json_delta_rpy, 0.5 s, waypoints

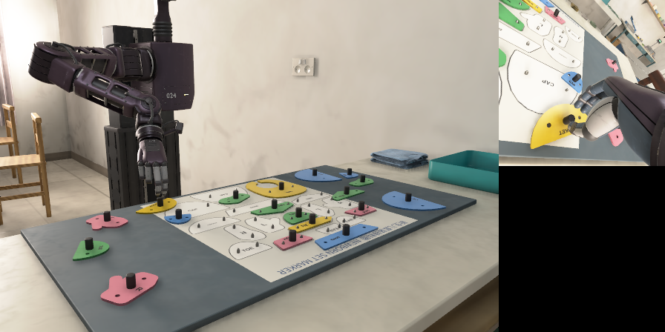R 476 -333 58, 0 0 -100, 88 -48 0, 22, tips 13 22 104, 20 56 105, 6 57 105, -8 34 55, -18 33 50. Base. Camera 1274 -868 333, -67 71 -23, 73 69 0

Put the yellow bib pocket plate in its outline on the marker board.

{"arm": {"position": {"x": 1.2, "y": 0.2, "z": -26.1}, "rotation": {"roll": 0.2, "pitch": 0.1, "yaw": -2.7}, "grip": 0.08, "thumb": {"thumb_x": 0.1, "thumb_y": 6.0, "thumb_z": 0.0}, "index": {"index_x": 0.1, "index_y": -10.7, "index_z": 0.1}, "middle": {"middle_x": 0.0, "middle_y": -8.2, "middle_z": 0.1}, "ring": {"ring_x": 0.0, "ring_y": -0.1, "ring_z": -0.1}, "little": {"little_x": -0.3, "little_y": 0.5, "little_z": -0.6}}, "base": {"forward": 0.1, "left": -0.1, "turn_left": 0.0}}
